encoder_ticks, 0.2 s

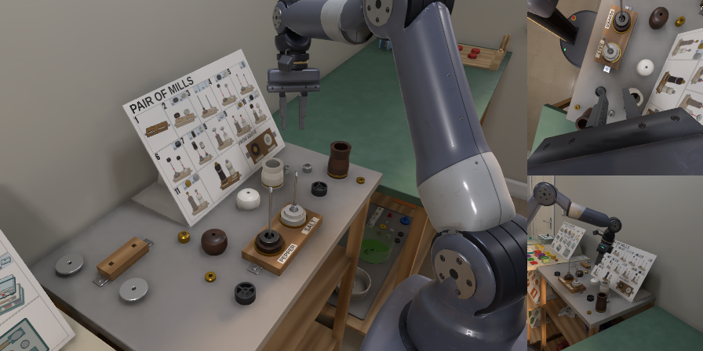R joints 32 46 56 6 94 21, 500 -246 197, -18 23 -96, 80 60 -1, 29. Torso joints 532. Base. Camera 95 489 648, 45 -68 -58, -83 -55 1
2409,2570,2688,2112,3112,2283,29,532,0,0,2048

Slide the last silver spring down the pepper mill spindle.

2457,2616,2616,2189,3132,2490,29,532,0,0,2048
